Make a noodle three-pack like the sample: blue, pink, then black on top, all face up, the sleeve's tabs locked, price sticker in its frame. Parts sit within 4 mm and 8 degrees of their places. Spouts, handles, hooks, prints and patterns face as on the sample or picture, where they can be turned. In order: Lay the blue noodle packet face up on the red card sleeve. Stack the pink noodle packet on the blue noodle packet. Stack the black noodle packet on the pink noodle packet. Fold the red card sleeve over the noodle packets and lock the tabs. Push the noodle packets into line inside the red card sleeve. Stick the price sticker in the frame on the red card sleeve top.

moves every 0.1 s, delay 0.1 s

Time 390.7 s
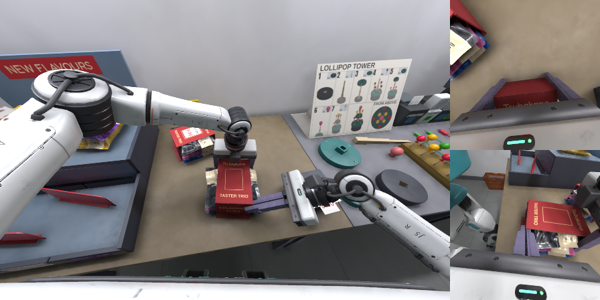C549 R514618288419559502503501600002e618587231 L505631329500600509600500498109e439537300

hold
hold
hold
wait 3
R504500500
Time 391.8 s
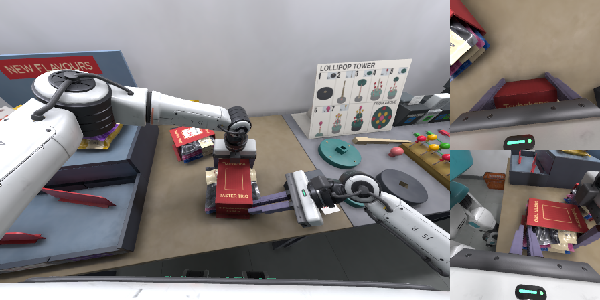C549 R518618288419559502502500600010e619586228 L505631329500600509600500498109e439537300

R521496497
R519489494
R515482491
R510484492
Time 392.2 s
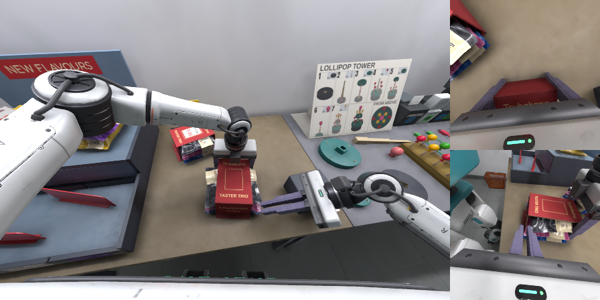C549 R527616287419559502503500600010e625578224 L505631329500600509600500498109e439537300

R506490494
R503495497
hold
R500500500
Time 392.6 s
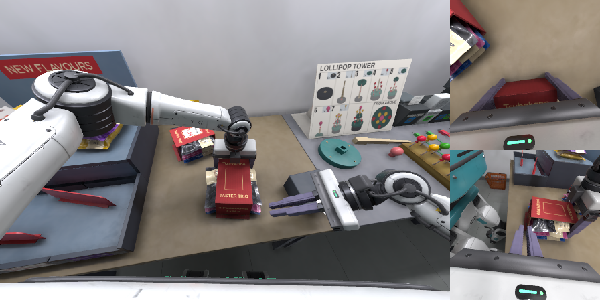C549 R530611284419559502503500600010e628572221 L505631329500600508600500498109e439537300

hold
hold
hold
hold
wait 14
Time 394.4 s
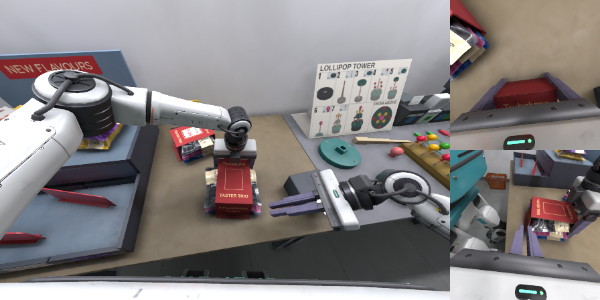C549 R530611284419559502502500600010e628572222 L505631329500600508600500498109e439537300

hold
hold
hold
hold
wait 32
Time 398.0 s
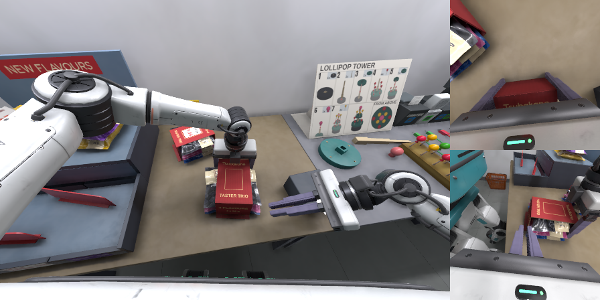C549 R530611284419559502502500600010e628572222 L505631329500600508600500498109e439537300

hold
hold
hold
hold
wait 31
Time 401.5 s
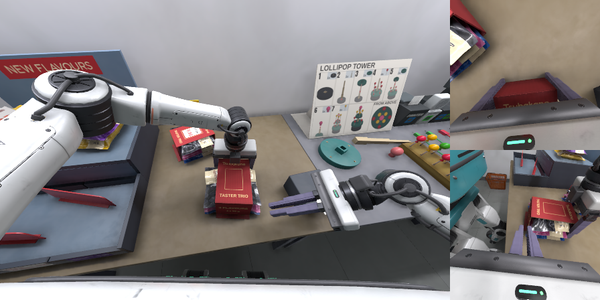C549 R530611284419559502502500600010e628572222 L505631329500600508600500498109e439537300

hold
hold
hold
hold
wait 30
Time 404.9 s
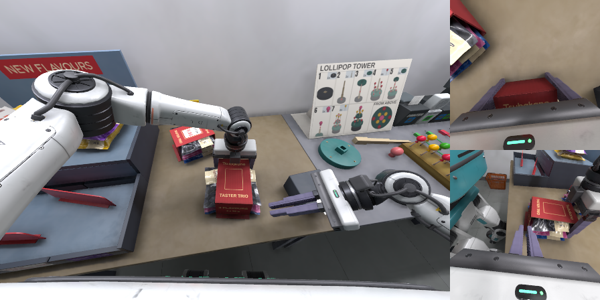C549 R530611284419559502502500600010e628572222 L505631329500600508600500498109e439537300

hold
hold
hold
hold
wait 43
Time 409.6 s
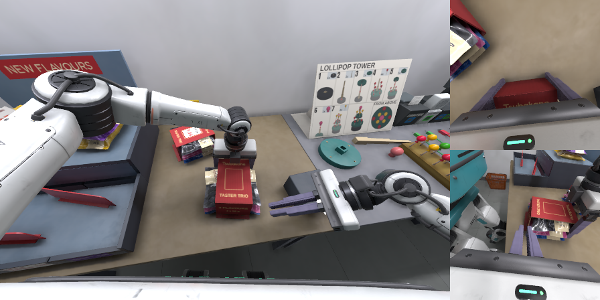C549 R530611284419559502502500600010e628572222 L505631329500600508600500498109e439537300

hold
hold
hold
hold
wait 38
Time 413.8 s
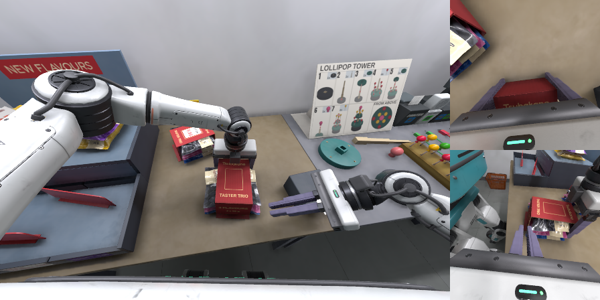C549 R530611284419559502502500600010e628572222 L505631329500600508600500498109e439537300

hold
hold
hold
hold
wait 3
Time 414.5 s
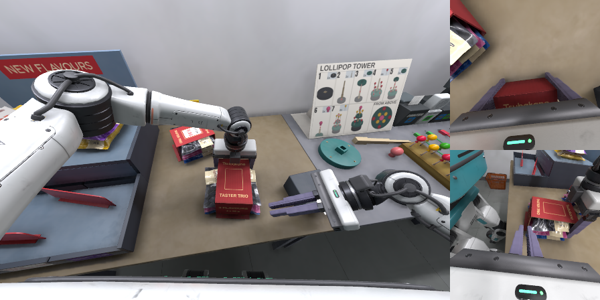C549 R530611284419559502502500600010e628572222 L505631329500600508600500498109e439537300

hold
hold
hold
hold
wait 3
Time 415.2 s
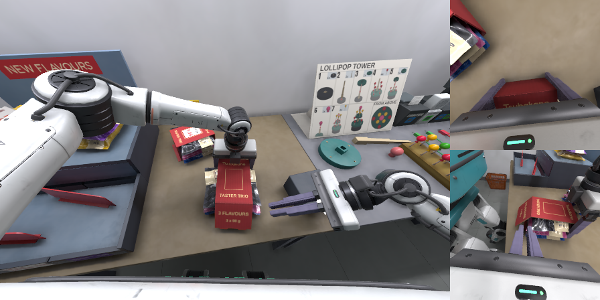C549 R530611284419559502502500600010e628572222 L505631329500600509600500498109e439537300

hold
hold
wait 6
R500499499502498499500
R499498498504495497504
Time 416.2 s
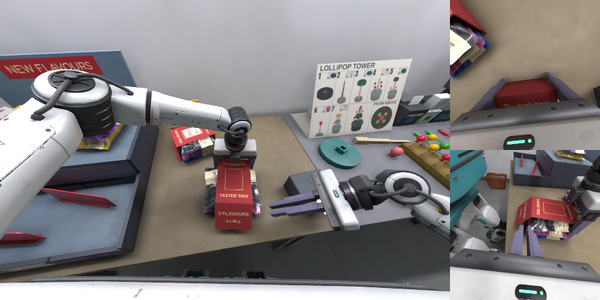C549 R530611284419559502502500600010e628572222 L505631329500600509600500498109e439537300

R497496495506490493500
R496494493509485490503
R495492492511482488500
R495491491513481487500
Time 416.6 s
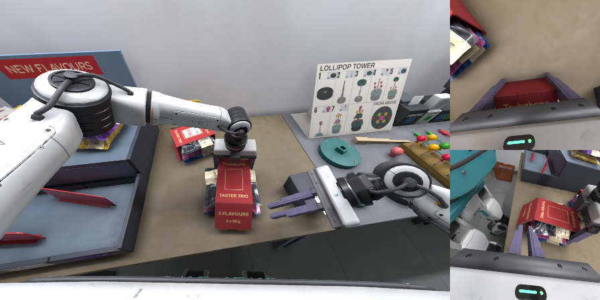C549 R529609283424565498491493599014e628572227 L505631329500600509600500498109e439537300

R495491492513480487500
R495492492513479487503
R492495493512478487500
R488498492510478488500
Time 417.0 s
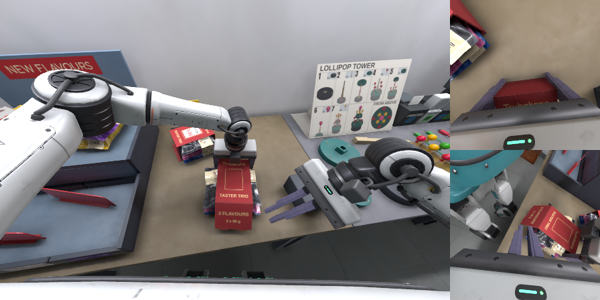C549 R527605278442581491455477586013e623576243 L505631329500600509600500498109e439537300

R483503492508477489500
R479507493506475489500e461505551
R477509493505475489500e463491552
R477510493505475489500e466478550
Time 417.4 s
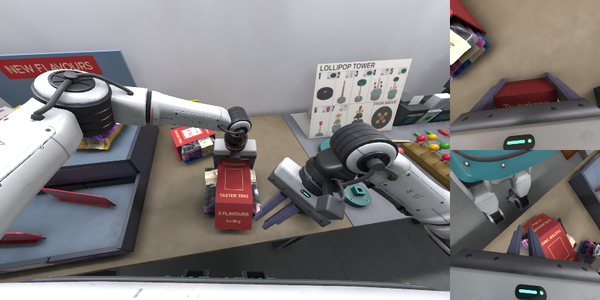C549 R519606275462591485424478561016e608580264 L505631329500600509600500498109e439537300

R478510493504475489500e464471547
R479510494504476489500e461468543
R481514497503478491500e461476532
R483517499501480492500e465484523
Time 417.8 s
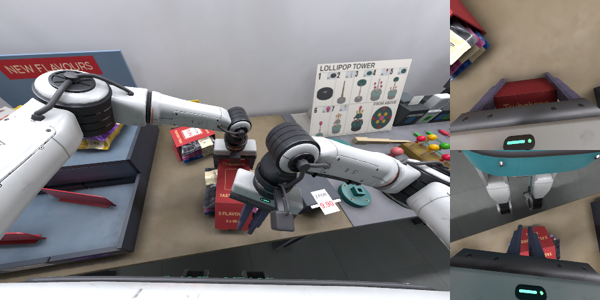C549 R510611272486597482404491526016e591569285 L505631329500600509600500498109e439537300

R488515500500485495500e474489514
R493510501500491497500e486492508
R497507503501496499500e494496503
R499506506502500500500
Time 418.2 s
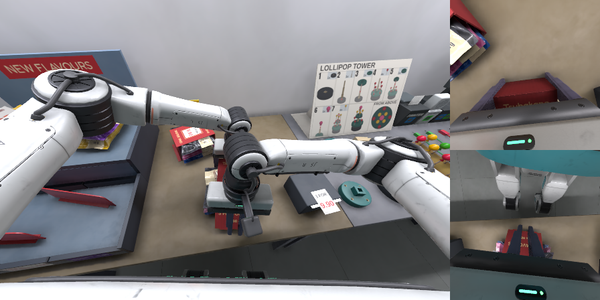C549 R504617272499598481400499504016e579563292 L505631329500600509600500498109e439537300

R500507507503501501500
R500508509504500500500
R500509511507500500500
R500509512509500500500
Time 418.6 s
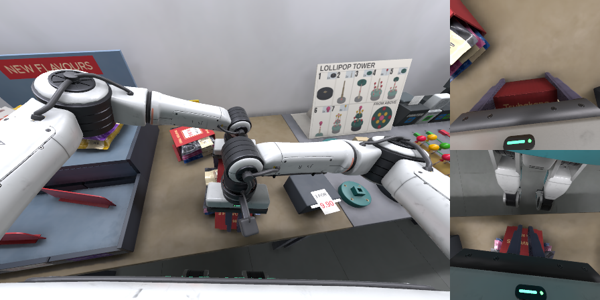C549 R504620275499599485400500502016e578563292 L505631329500600509600500498109e439537300

R501508512510500500500
R500506513510500500500
R500505512508500500500
R500503509506500500500
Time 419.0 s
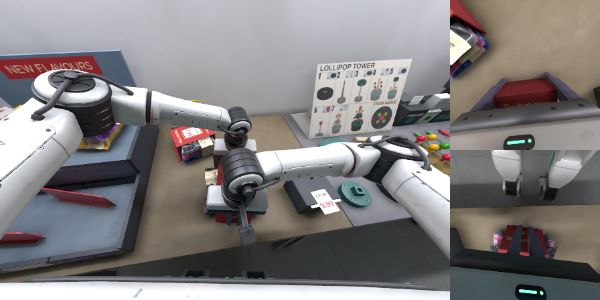C549 R504624281500600499400500502016e578563293 L505631329500600509600500498109e439537300

R500501505
R500500502
hold
hold
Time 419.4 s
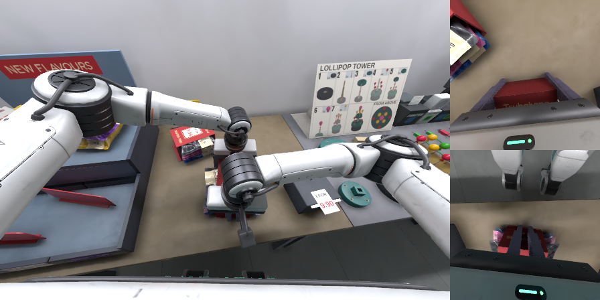C549 R504625283500600505400499502016e578563293 L505631329500600509600500498109e439537300

hold
hold
hold
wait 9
R500501501502500500500
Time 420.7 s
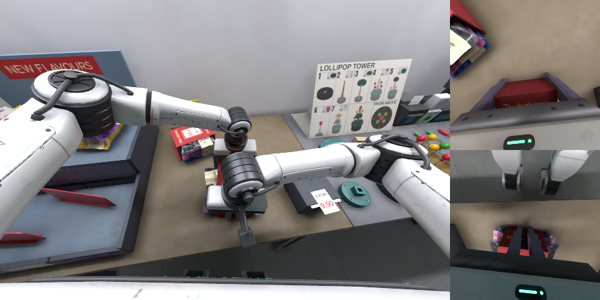C549 R504625283500600505400499502016e578563293 L505631329500600509600500498109e439537300

R500502502 L500500500501500500500
R500501503
R500501504 L501500500502501499500
R501501504 L501500499503501499500
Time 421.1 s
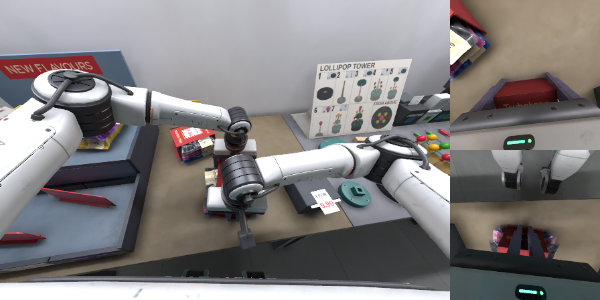C549 R504625283499600506400499502016e578563293 L505631329500600509600500498109e439537300

R501502504
L500500500502500500500
R501502504
R501503504
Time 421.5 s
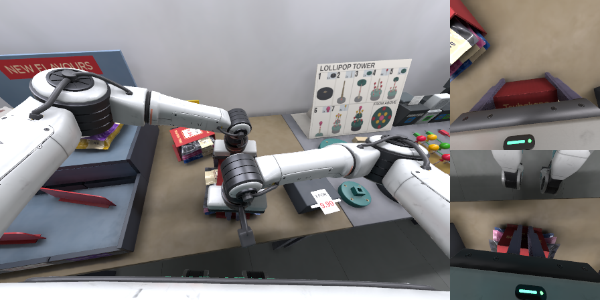C549 R504626284499600506400499502016e578563293 L505631329500599511600500498109e439536300

R500503504
R500503504
R500503503
R500503501
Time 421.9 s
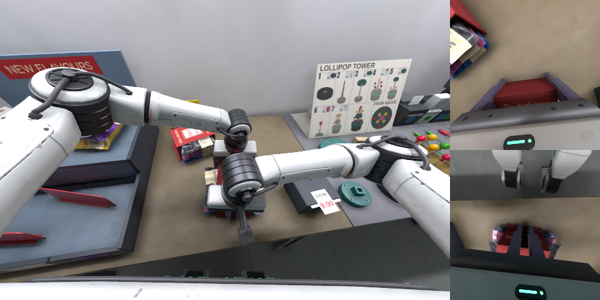C549 R504626285500600506400499502016e579563292 L505631329500599512600500498109e439536300

hold
R501503501501500500500
hold
hold
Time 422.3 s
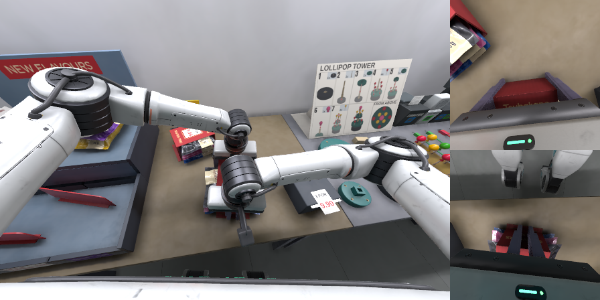C549 R504627285500600506400499502016e579563292 L505631329500599512600500498109e439536300

hold
L500500499
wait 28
R500500501
hold
hold
hold
hold
hold
hold
hold
hold
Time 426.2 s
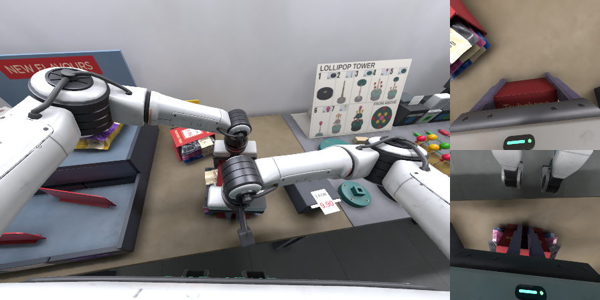C549 R504627285500600507400499502016e579563292 L505631329500599512600500498109e439536300

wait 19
R500500498
R500500495500501500540
R500500495500500500540
R500500498500500500540
R500500500500500500540
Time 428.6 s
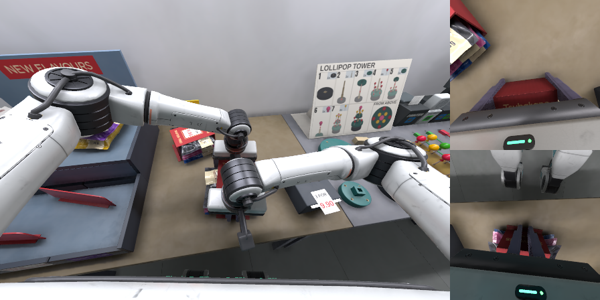C549 R504627283499600507400499503016e578564292 L505631329500599512600500498109e439536300

R500500500500500500540
R500500500500500500540
R500500500500500500540
R500500500500500500540
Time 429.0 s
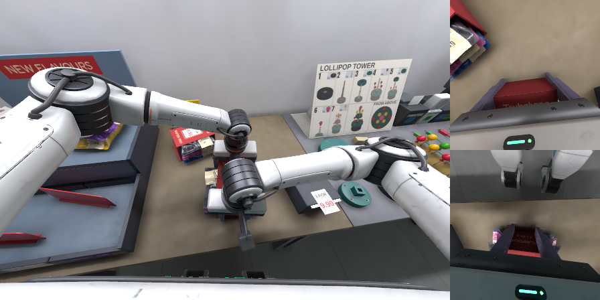C549 R504627283499600507400499503056e578564292 L505631329500599512600500498109e439536300

R500500500500500500540
R500500500500500500532
hold
hold
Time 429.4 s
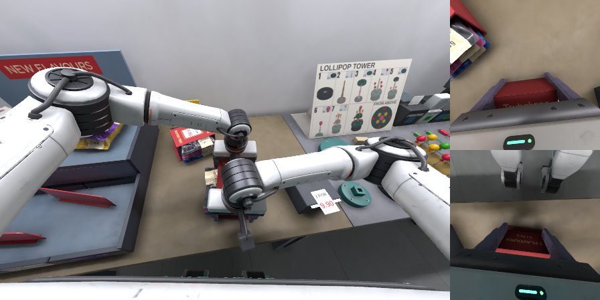C549 R504627283499600507400499503096e578564292 L505631329500599512600500498109e439536300

hold
hold
R500501500
R500503502502500500500
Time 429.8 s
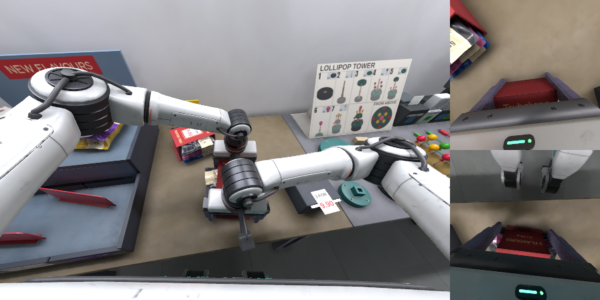C549 R504627283499600507400499503128e578564292 L505631329500599512600500498109e439536300

R500506505503500500500
R500507507504500500500
R500507509504500499500
R500505509
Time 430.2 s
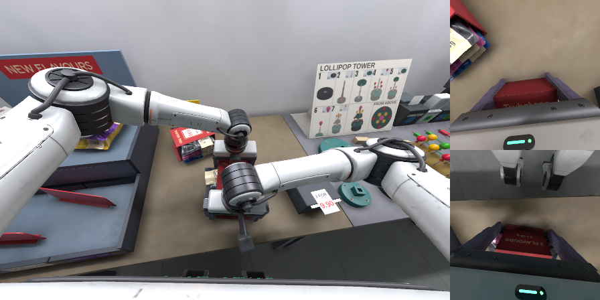C549 R504630285500599511400499503128e578564292 L505631329500599512600500498109e439536300

R500502510501500500500
R501501509
R501501508
hold
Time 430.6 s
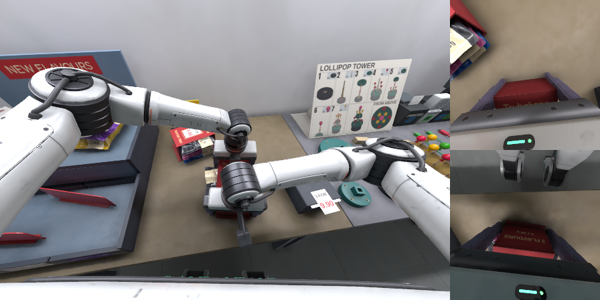C549 R504631289500599513400500502128e578564292 L505631329500599512600500498109e439536300

R500500503
hold
R500500501
R500499499
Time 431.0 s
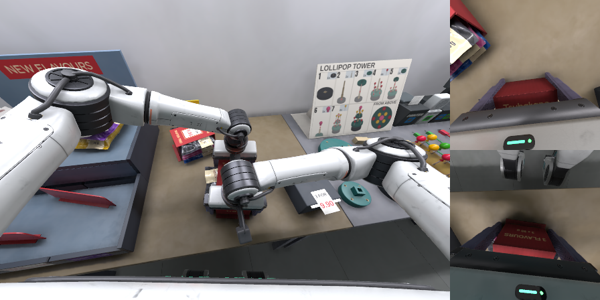C549 R504631290500599513400500502128e579564292 L505631329500599512600500498109e439536300

R500497496
R500496494
R500496494
R500497496
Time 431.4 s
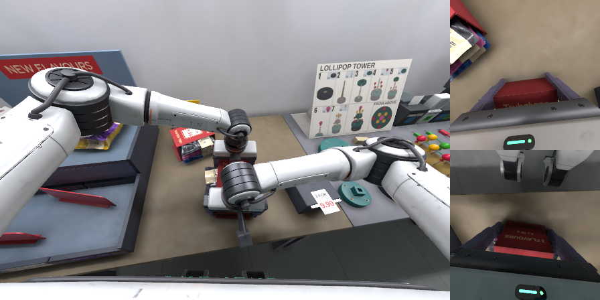C549 R504630288500599513400500502128e578564292 L505631329500599512600500498109e439536300

hold
hold
hold
hold
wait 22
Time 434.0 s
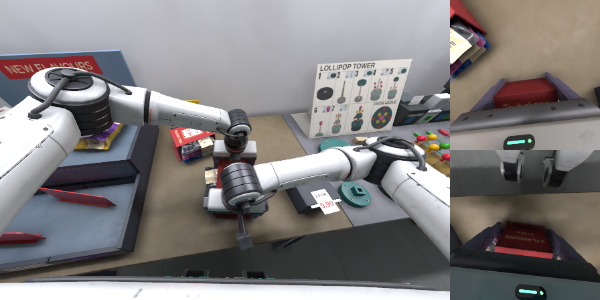C549 R504629287500599513400500503128e578564292 L505631329500599512600500498109e439536300

hold
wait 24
R500500500500500500496
hold
hold
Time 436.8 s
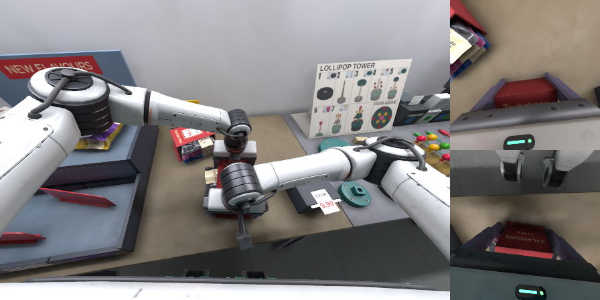C549 R504629287500599513400500503128e578564292 L505631329500599512600500498109e439536300

R500500500500500500496
hold
R500500500500500500496
hold
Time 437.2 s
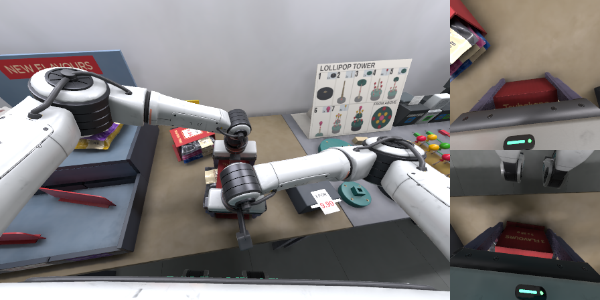C549 R504629287500599513400500503120e578564292 L505631329500599512600500498109e439536300

R500500500500500500496
hold
R500500500500500500496
hold
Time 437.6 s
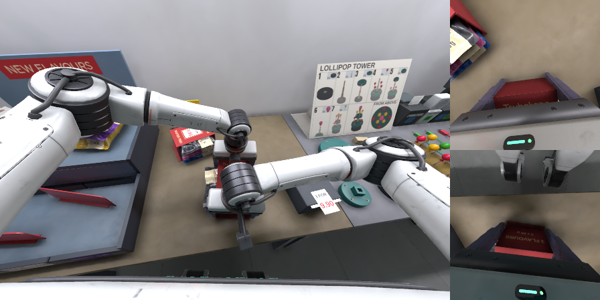C549 R504629287500599513400500503112e578564292 L505631329500599512600500498109e439536300

R501500500500500500496
hold
R500500500500500500496
hold
R500500500500500500505
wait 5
R500502500
R500504500
R500505500
